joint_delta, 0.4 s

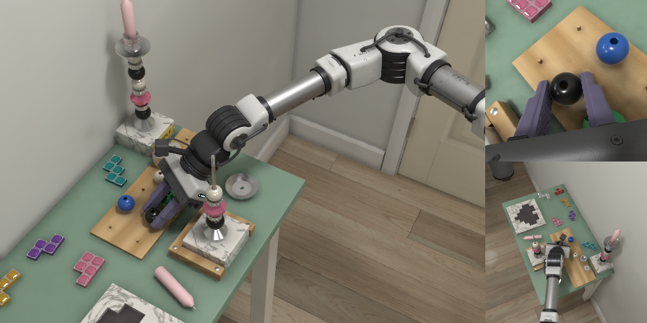R joints 39 85 -96 94 -100 39 7, 870 203 30, 44 56 -70, 78 -62 0, 32. Torso joints 558. Camera 447 782 977, 26 -61 -75, -92 -40 1

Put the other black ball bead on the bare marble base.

R514538539517545536493494
